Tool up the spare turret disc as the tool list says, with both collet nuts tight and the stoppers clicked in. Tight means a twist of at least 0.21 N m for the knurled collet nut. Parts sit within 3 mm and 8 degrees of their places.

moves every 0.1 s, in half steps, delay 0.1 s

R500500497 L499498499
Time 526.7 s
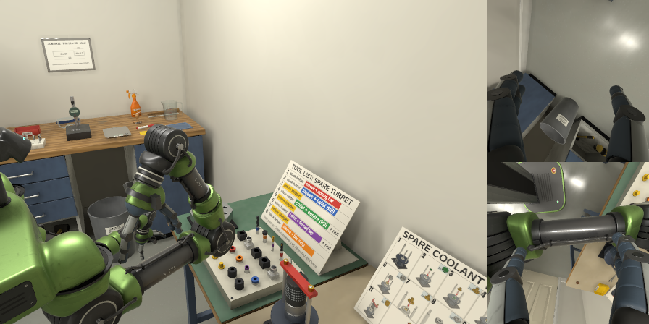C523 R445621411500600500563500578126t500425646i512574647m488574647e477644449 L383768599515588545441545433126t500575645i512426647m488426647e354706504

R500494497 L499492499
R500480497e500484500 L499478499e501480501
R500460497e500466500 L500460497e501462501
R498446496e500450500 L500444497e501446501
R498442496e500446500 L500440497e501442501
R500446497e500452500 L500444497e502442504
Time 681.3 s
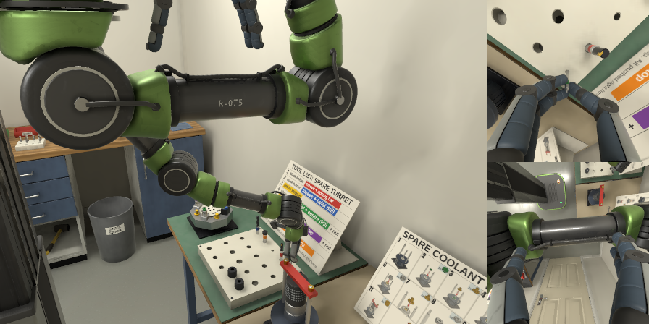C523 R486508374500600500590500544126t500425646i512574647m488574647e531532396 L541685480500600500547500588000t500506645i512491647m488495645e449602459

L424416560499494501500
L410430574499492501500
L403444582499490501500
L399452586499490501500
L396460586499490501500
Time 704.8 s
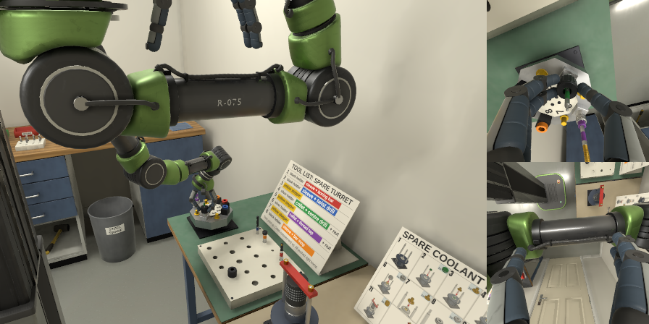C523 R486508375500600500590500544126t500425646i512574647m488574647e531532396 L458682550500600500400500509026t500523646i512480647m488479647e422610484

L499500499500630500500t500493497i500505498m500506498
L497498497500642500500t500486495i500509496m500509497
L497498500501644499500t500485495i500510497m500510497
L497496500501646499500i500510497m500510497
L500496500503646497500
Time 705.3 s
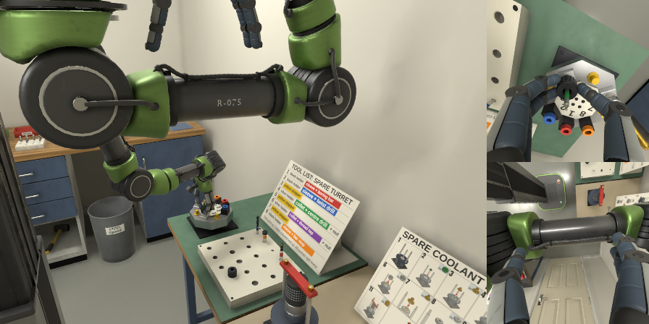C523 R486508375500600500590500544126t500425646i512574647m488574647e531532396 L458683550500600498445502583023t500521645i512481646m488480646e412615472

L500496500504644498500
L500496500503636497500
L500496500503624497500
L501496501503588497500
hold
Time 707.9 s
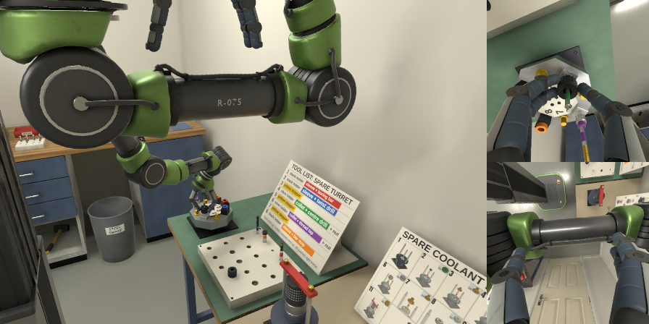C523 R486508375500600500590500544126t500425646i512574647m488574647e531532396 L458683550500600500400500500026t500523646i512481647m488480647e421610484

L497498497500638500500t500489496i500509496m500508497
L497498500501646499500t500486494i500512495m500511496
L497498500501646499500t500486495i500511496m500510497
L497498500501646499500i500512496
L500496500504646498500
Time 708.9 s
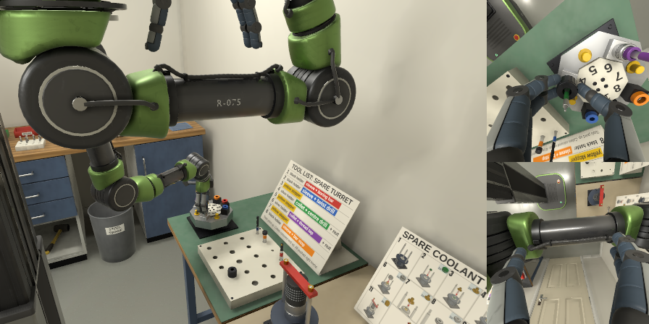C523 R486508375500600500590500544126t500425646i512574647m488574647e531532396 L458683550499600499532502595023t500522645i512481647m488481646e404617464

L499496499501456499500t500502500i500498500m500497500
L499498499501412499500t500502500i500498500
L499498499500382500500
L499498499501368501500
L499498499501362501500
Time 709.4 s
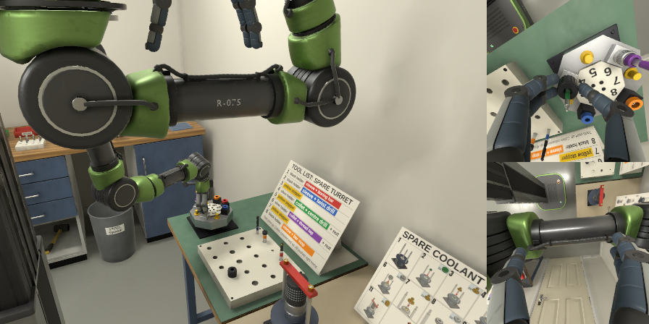C523 R486508375500600500590500544126t500425646i512574647m488574647e531532396 L458683550500600498490502600029t500525645i512479647m488478646e407617467

L499498499501360501500
L499498499501358501500
L499496499500358503500i500497500m500498500
L500496497499358501500
L498496496499366501500t500497500i500505499m500504500
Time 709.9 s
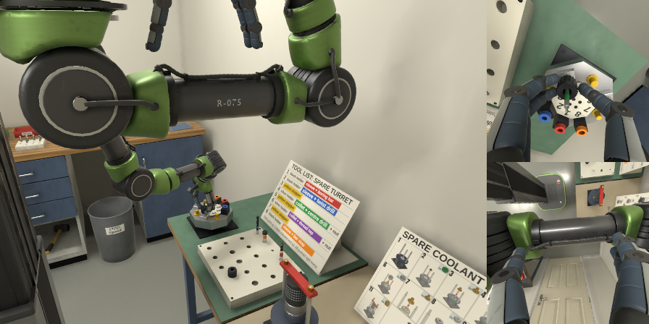C523 R486508375500600500590500544126t500425646i512574647m488574647e531532396 L458683550501600500411501545030t500525645i512477647m488477646e418612479

L498498496497400503500t500496500
L497498497497448503500t500496500i500506500
L499498499497522500500t500501500i500500501m500501500
L499498499499584499500t500495498i500503499m500504499
L499498499499624499500t500490496i500508497m500508497
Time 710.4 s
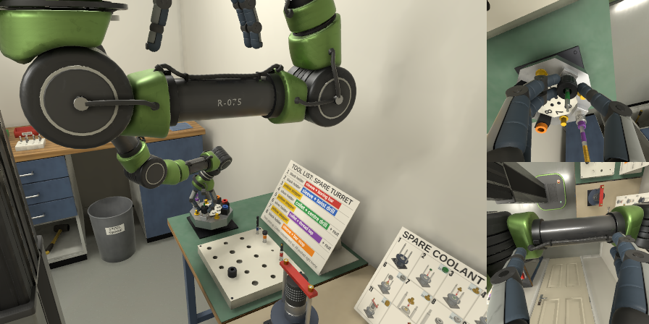C523 R486508375500600500590500544126t500425646i512574647m488574647e531532396 L458683550500600500400500504027t500523646i512480647m488479647e421610483

L497498497500640500500t500485495i500511496m500510497
L499498499501644499500
L497498500501646499500
L499498499501648499500i500511496
L499496499504646498500m500510497
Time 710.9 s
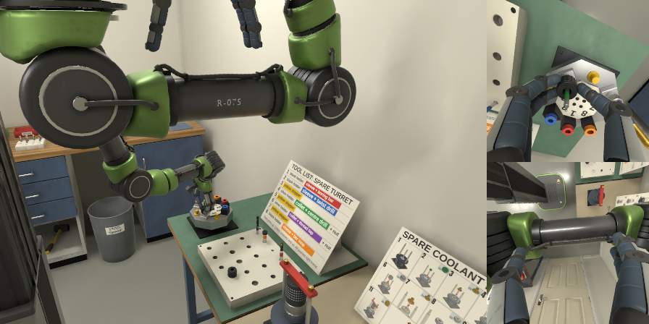C523 R486508375500600500590500544126t500425646i512574647m488574647e531532396 L458683551500600498448502586023t500521644i512481647m488480646e410616470

L500496500504638498500t500488496
L500496500503630497500i500510496m500509497
L501496501503598497500t500494499i500505499m500504499
L499496501503554497500t500501500i500499500m500499500
L499496501503494497500t500502500i500498500m500498500
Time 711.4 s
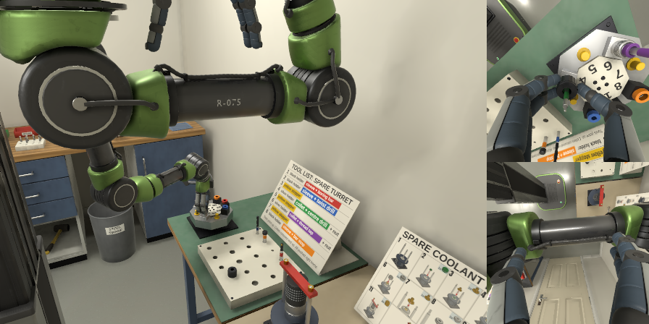C523 R486508375500600500590500544126t500425646i512574647m488574647e531532396 L458683551499600499535501594024t500522645i512481647m488480646e404617464

L499498499501440499500t500503500i500497500m500497500
L497498497500402500500
L497498497500378500500
L499498499500366500500
L499498499501360501500
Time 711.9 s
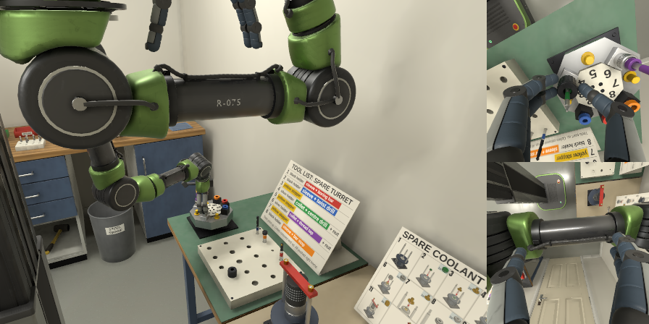C523 R486508375500600500590500544126t500425646i512574647m488574647e531532396 L458683550500600499485501599030t500525645i512477647m488477647e408616467

L499498499501358501500
L500498497500360503500t500499500i500498500m500499500
L500496497500360503500t500500501
L500496497499360501500
L497496497499374501500t500496501i500506500m500505500
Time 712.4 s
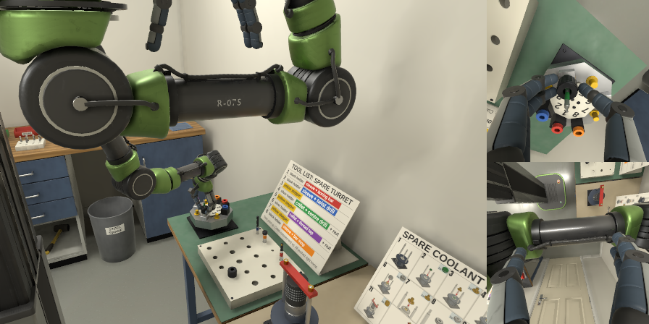C523 R486508375500600500590500544126t500425646i512574647m488574647e531532396 L458683550501600501405501531032t500525646i512476647m488476647e419612480

L497498497497412503500t500495500i500506500
L497498497496468502500t500494500m500505500
L500500497497540500500t500497499i500502499m500501499
L499500499499598499500t500492497i500505498m500505498
L499500499500632500500t500487495i500510497m500509497
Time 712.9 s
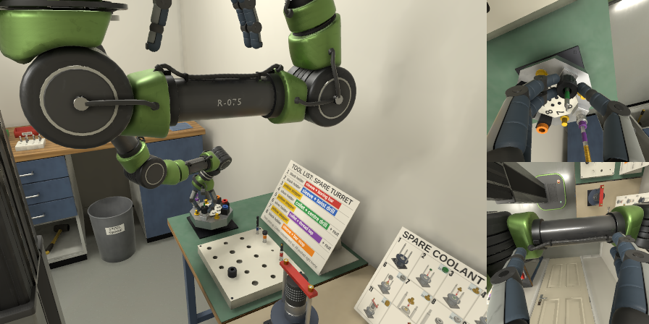C523 R486508375500600500590500544126t500425646i512574647m488574647e531532396 L458683550500600499400500508025t500522646i512479647m488479647e421611482

L499498499501644499500t500485494i500511496m500510497
L499498499501646499500
L499498499501646499500i500511496m500510497
L499498499503646500500
L499496499504644498500
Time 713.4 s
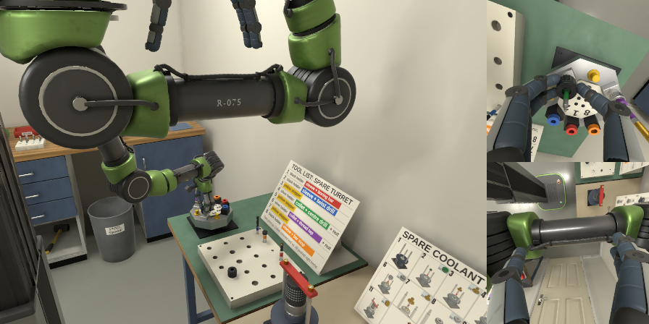C523 R486508375500600500590500544126t500425646i512574647m488574647e531532396 L458683551500600498454502589023t500520645i512480646m488480646e410616469

L499496499503636497500
L500496500503624497500
L500496503503588497500
L499496501503550497500
hold
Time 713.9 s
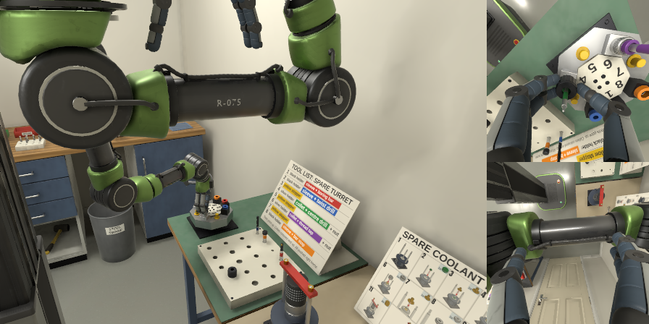C523 R486508375500600500590500544126t500425646i512574647m488574647e531532396 L459683551499600499537501593023t500520645i512480647m488480646e403617464

hold
hold
L500496500501500499500
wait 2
L499496499500496500500t500493498i500507498m500506498
L499496499500486500500t500499500i500501500m500501500
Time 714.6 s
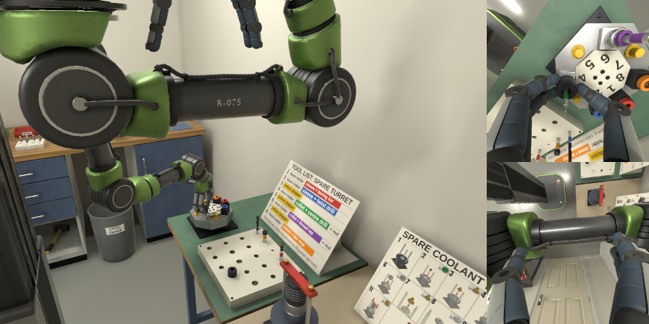C523 R486508375500600500590500544126t500425646i512574647m488574647e531532396 L459683551500600499541500591023t500520645i512480647m488480646e403617463

L497496497500454500500t500501500i500499500m500499500
L497498497500420500500t500502500i500497500m500497500
L498498496500390500500t500502500
L497498497501372501500
L498498496501364501500t500501499
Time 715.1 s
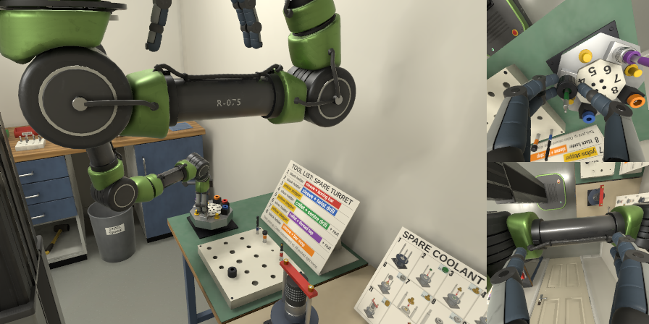C523 R486508375500600500590500544126t500425646i512574647m488574647e531532396 L458683551501600499496501600029t500524645i512477647m488477646e407617466

L499498499500360503500i500499500
L499498499500358503500
L499498499500358503500
L500498497500358503500i500499500
L500498497499360501500t500501501i500502500m500501500
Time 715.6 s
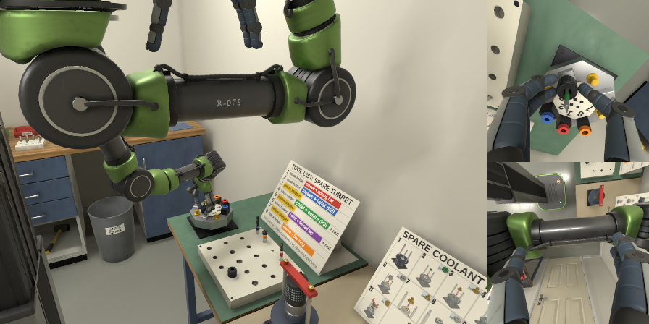C523 R486508375500600500590500544126t500425646i512574647m488574647e531532396 L458683550501600500414500551031t500524644i512476647m488477646e418613478

L498496496499390501500t500497501i500505500m500504500
L497496497497430500500
L498498496497500500500t500496500i500506500m500504500
L499500499497566500500t500501500i500506500m500499500
L499500499499616499500t500496499i500504499m500503499
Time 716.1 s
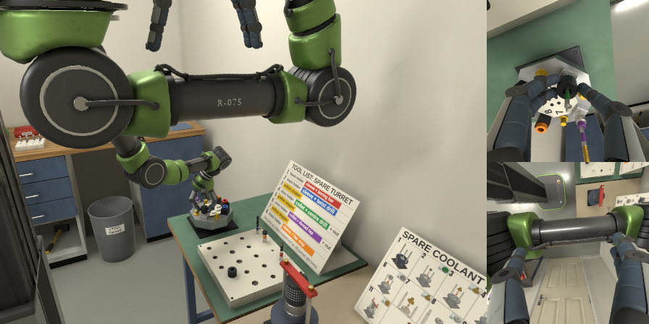C523 R486508375500600500590500544126t500425646i512574647m488574647e531532396 L458683550500600500400500500026t500523646i512480647m488479647e421610484

L499498499500638500500t500490497i500507497m500507498
L497498500501644499500t500485495i500509496m500510497
L497498500503646500500
L499498501501646499500i500510496
L500496500501646499500m500510497
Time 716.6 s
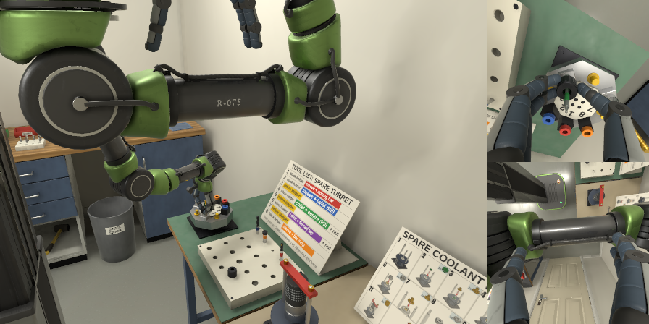C523 R486508375500600500590500544126t500425646i512574647m488574647e531532396 L458683550500600498444501583023t500521645i512481647m488480646e411616470

L500496500503640497500
L500496500503632497500
L500496500504608496500t500492497i500506498m500506498
Lt500499500i500501500m500501500
L500496500503512497500t500501500i500499500m500499500
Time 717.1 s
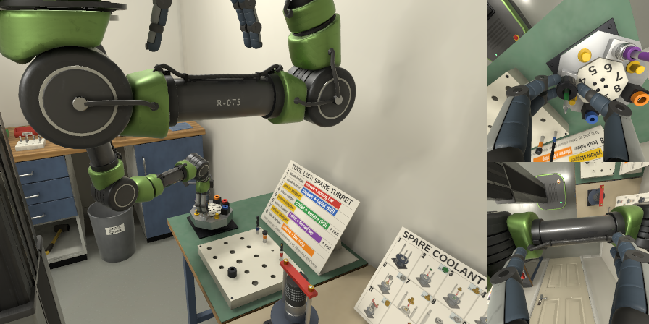C523 R486508375500600500590500544126t500425646i512574647m488574647e531532396 L458683551499600499533501595024t500522645i512481646m488480646e404617464

L499496499501456499500t500503500i500498500m500497500
L497498497500412500500i500498500
L497498497500382500500
L499498499500368500500t500501500m500499500
L499498499501362501500
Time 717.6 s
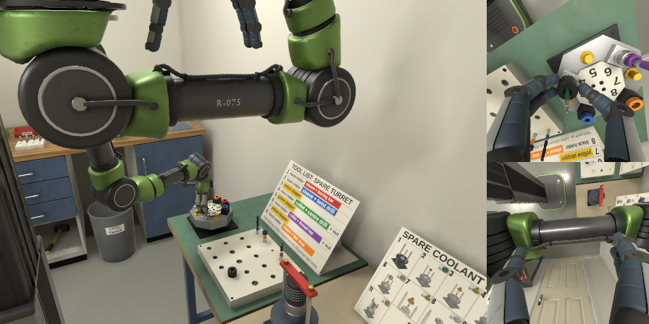C523 R486508375500600500590500544126t500425646i512574647m488574647e531532396 L458683550500600499490501600030t500525645i512479647m488477646e407617467

L499496499501360501500
L499496499500358503500i500497500m500499500
L499498499499358501500
L500498497497358503500
L498498496497366503500t500497500i500505499m500504500
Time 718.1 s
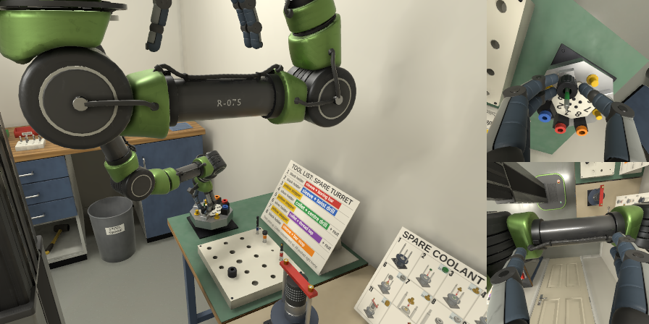C523 R486508375500600500590500544126t500425646i512574647m488574647e531532396 L458683550501600500411501545032t500525645i512476647m488476646e418612479

L498496496497400503500t500496500
L496498496497448503500i500505500
L497498497497522500500t500501500i500504500m500505500
L497498497499582499500t500499500i500501500m500501500
L497498497499624499500t500494498i500505498m500504498
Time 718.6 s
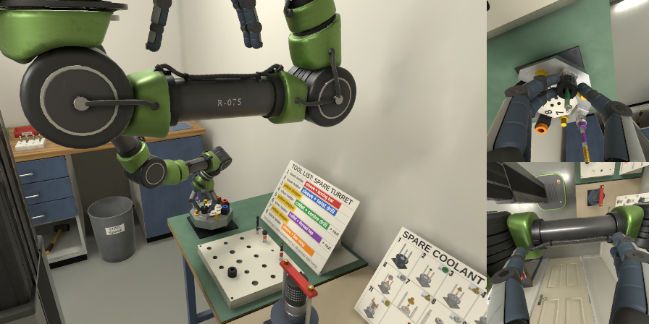C523 R486508375500600500590500544126t500425646i512574647m488574647e531532396 L458683550500600500400500504027t500524645i512480647m488480647e421610483

L497500497500640500500t500488496i500508497m500506497
L497498500503646500500t500485495i500511496m500509497
L497498500503648500500
L499496499501648499500t500487496m500509498
L499498499501646499500t500488496m500510497
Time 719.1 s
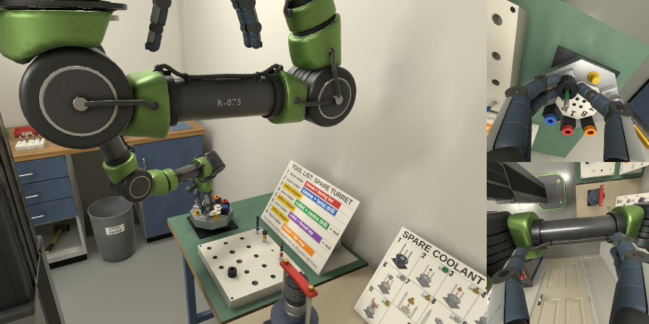C523 R486508375500600500590500544126t500425646i512574647m488574647e531532396 L458683551500600498448501586023t500521645i512481646m488480646e410616470

L500498500503640497500
L500498500503632497500m500509497
L499496501506598497500t500494499i500505499m500504499
Lt500501500i500499500m500499500
L497496500503494497500t500502500i500498500m500498500
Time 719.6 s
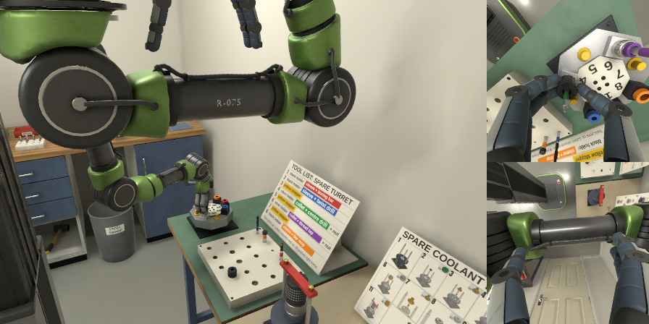C523 R486508375500600500590500544126t500425646i512574647m488574647e531532396 L458683551499600499534501594024t500522645i512480646m488480646e403617464

L499498499500442500500t500503500i500497500m500497500
L499498499500400500500
L499498499500378500500m500499500
L499498499501366501500
L499498499501360501500t500499500i500499500m500499500
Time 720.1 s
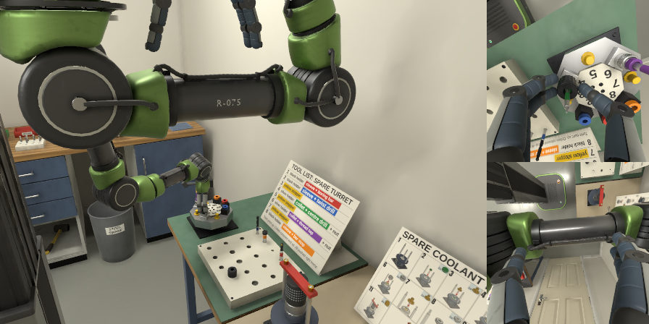C523 R486508375500600500590500544126t500425646i512574647m488574647e531532396 L458683550500600499485501599030t500525645i512477647m488477646e408616467

L499498499501358501500
L500496497501358501500t500500501i500499500
L500496497500360503500t500501500i500499500m500499500
L500496497499360501500
L497498497497376503500t500495500i500505500m500505500
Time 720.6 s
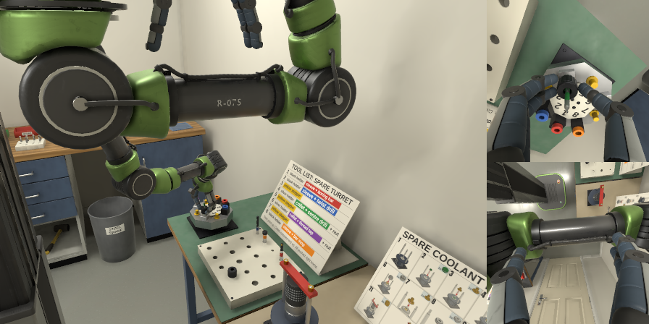C523 R486508375500600500590500544126t500425646i512574647m488574647e531532396 L458683550501600501408501540031t500525645i512476647m488476646e419612480

L497498497496412502500t500496500m500505500
L497498497496470502500t500496500
L500498497499540499500t500499500i500501500m500501500
L499498499499596499500t500495498i500503499m500503499
L497498497501630499500t500489496i500508497m500507497
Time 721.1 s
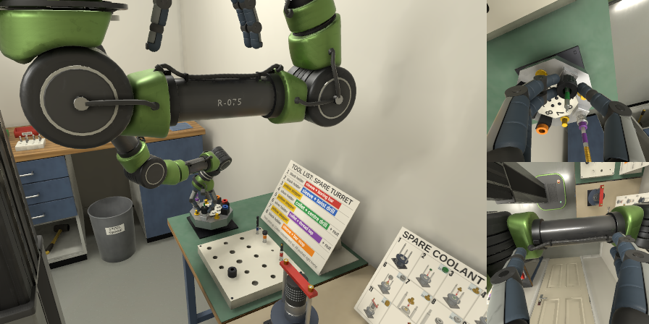C523 R486508375500600500590500544126t500425646i512574647m488574647e531532396 L458683550500600499400501508026t500523646i512479647m488479647e420611482

L499498499500644500500t500485494i500511496m500510496
L499498499503646500500t500486495
L500498500503646500500m500510497
L499496499501646499500
L499496499503644497500
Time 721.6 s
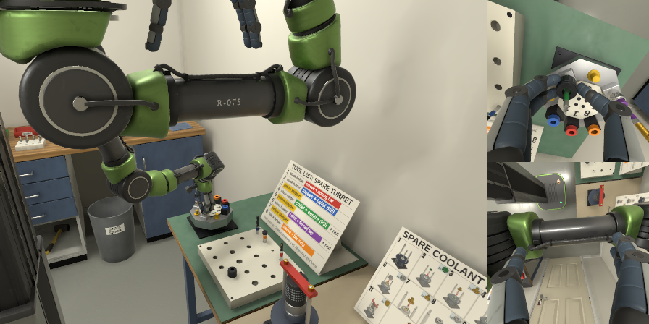C523 R486508375500600500590500544126t500425646i512574647m488574647e531532396 L458683551500600498454501589023t500521645i512480646m488480646e410616469

L500496500503636497500
L500496500504624496500
L500496503503588497500
L499496501503550497500
hold
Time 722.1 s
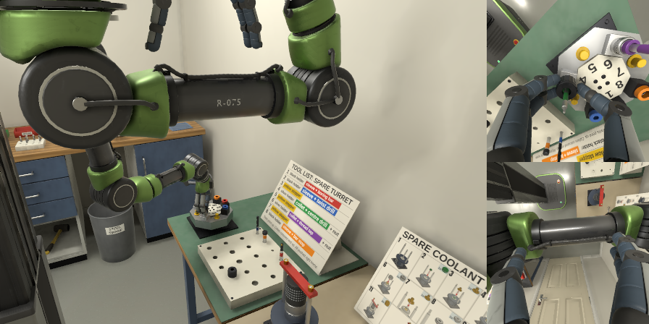C523 R486508375500600500590500544126t500425646i512574647m488574647e531532396 L458683551499600499537501593023t500521645i512480646m488480646e403617464

hold
L500496500
hold
hold
hold
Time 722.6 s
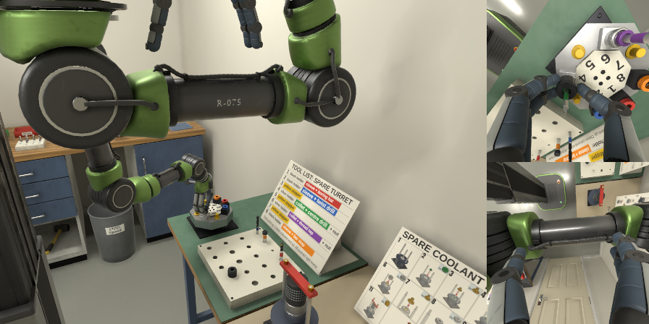C523 R486508375500600500590500544126t500425646i512574647m488574647e531532396 L458683551500600499541501591023t500521645i512480646m488480646e403617463

hold
L500494500
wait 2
L499494499500496500500t500493498i500506498m500506498
L499494499500486500500t500499500i500501500m500501500
L497496497500454500500t500501500i500499500m500499500
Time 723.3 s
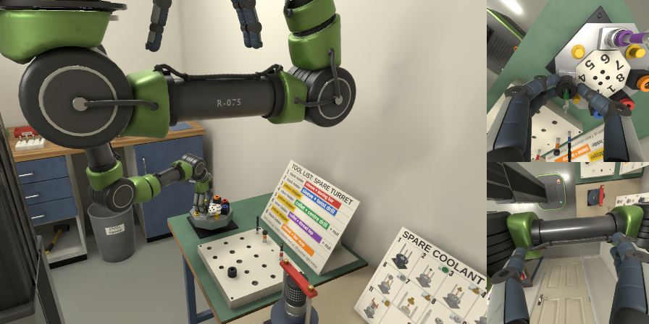C523 R486508375500600500590500544126t500425646i512574647m488574647e531532396 L459683551500600499539501592024t500521645i512480646m488479646e403617464

L498498496500420500500t500503500i500497500m500497500
L498498496500390500500
L497498497501372501500
L497498497501362501500
L499498499501360501500
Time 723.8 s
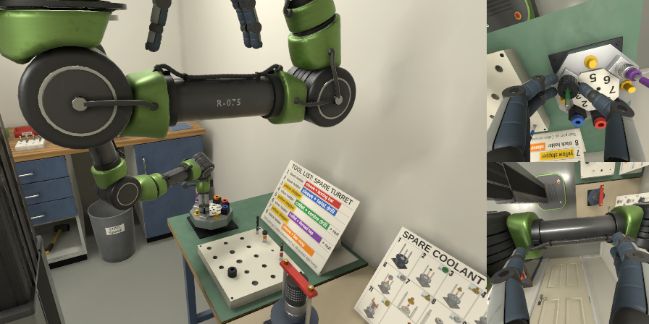C523 R486508375500600500590500544126t500425646i512574647m488574647e531532396 L458683550501600499467501595030t500525645i512477646m488477646e409616468

L499498499500358503500
L500498497500360503500
L500498497499358501500
L498498496499360501500i500501500m500501500
L497498497497388503500t500501500i500504500m500504500
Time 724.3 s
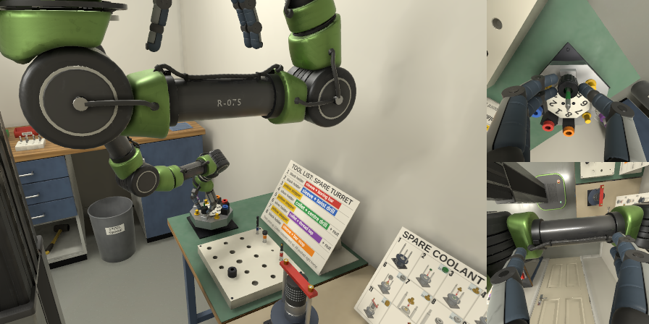C523 R486508375500600500590500544126t500425646i512574647m488574647e531532396 L459683551501600501403501522031t500525645i512477646m488476646e420611481

L498498496497430503500
L498498496497500500500i500504500m500504500
L497498497499566499500i500505500m500504500
L497498497499616499500m500505500
L497498497500638500500t500499500i500501500m500501500
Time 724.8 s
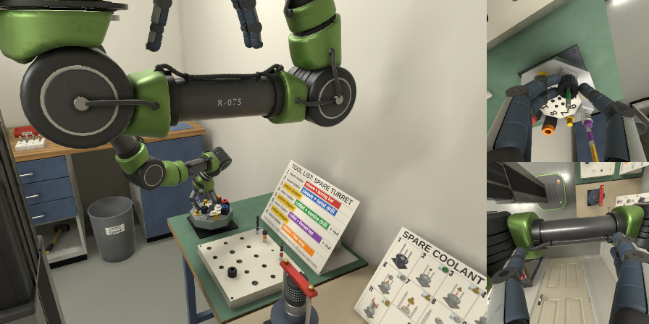C523 R486508375500600500590500544126t500425646i512574647m488574647e531532396 L459683551501600499403501524027t500526645i512481647m488481647e420611481

L496498499501646501500t500488497i500509497m500508497
L496498499503648500500t500477491i500517493m500516493
L497498500501648499500t500472487i500522490m500521490
L499498501501646499500t500474488i500522490m500521491
L499498501503640497500t500474489i500523490m500522491
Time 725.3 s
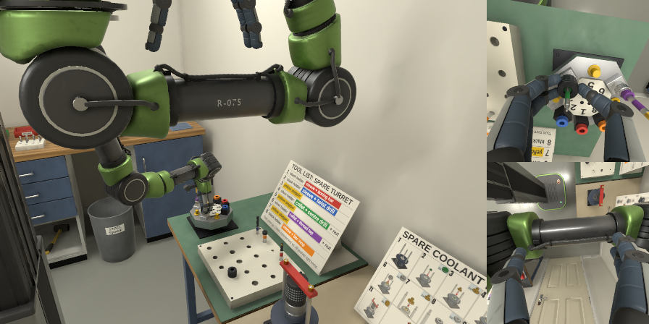C523 R486508375500600500590500544126t500425646i512574647m488574647e531532396 L459683550500600497481502598022t500521644i512482646m488483646e409616468

L499496501504634498500t500475489
L499496501506608497500t500484494i500515495m500514495
L500496503506560497500t500497499i500503499m500502499
L499496501503502497500t500501500i500499500m500499500
L499496501501444499500t500502500i500498500m500498500
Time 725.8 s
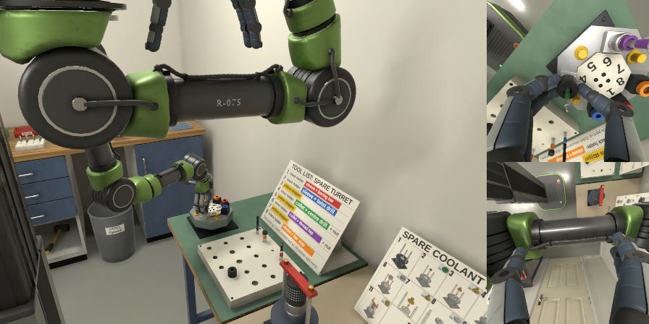C523 R486508375500600500590500544126t500425646i512574647m488574647e531532396 L458683551500600499533501594025t500523644i512481647m488481646e404617464

L499498499500404500500t500502500i500498500m500499500
L499498499500376500500i500499500
L499498499501362501500t500498500i500504499m500503499
L499496499501356501500t500486496i500513496m500512496
L499496499503360503500t500476491i500521492m500520493
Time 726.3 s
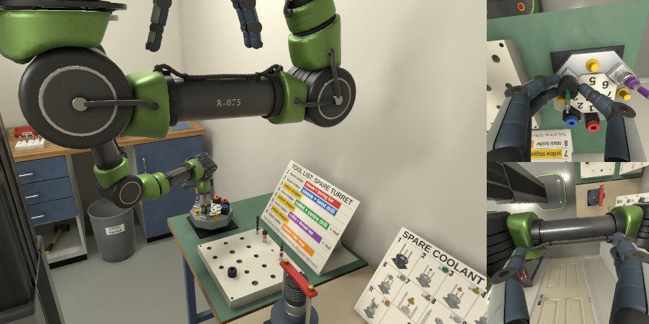C523 R486508375500600500590500544126t500425646i512574647m488574647e531532396 L458683550501600499453501588025t500523644i512482646m488480646e410616470

L499496499500390503500t500474489i500521491m500523491
L497496500500434503500t500475489i500522491m500523491
L497496500499506501500
L497496500500570500500
L500496500500616500500
